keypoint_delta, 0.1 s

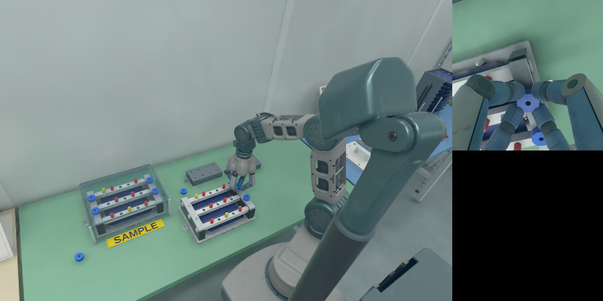R 129 828 783, 0 100 0, 85 0 -52, 20, tips 0 -18 157, 19 0 157, 0 21 158, -20 0 157. Base. Camera 921, 6 64 76, 100 -10 0

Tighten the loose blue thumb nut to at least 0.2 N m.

R500498500491500489509500511t500497500i503500500m500503499r497500500
